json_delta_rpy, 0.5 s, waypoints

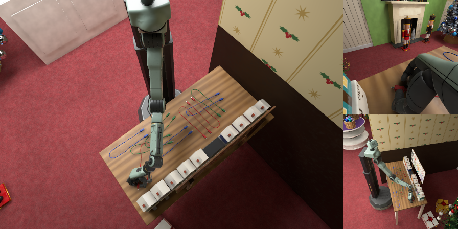R 747 -298 9, 53 -16 -83, -37 -93 -6, 15, tips 22 32 128, 23 80 131, 8 52 90, -13 48 80. Base. Camera 914 -46 1485, -38 4 -92, 21 98 -4

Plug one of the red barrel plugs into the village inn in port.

{"arm": {"position": {"x": 2.0, "y": -0.2, "z": -3.3}, "rotation": {"roll": 0.1, "pitch": 0.0, "yaw": 0.0}, "thumb": {"thumb_x": 0.0, "thumb_y": 0.6, "thumb_z": 0.9}, "index": {"index_x": -0.1, "index_y": -0.4, "index_z": -0.1}, "middle": {"middle_x": -0.2, "middle_y": 0.4, "middle_z": -0.6}, "ring": {"ring_x": 0.0, "ring_y": 0.1, "ring_z": 0.3}}, "base": {"forward": 0.3, "left": 0.0, "turn_left": 0.1}}
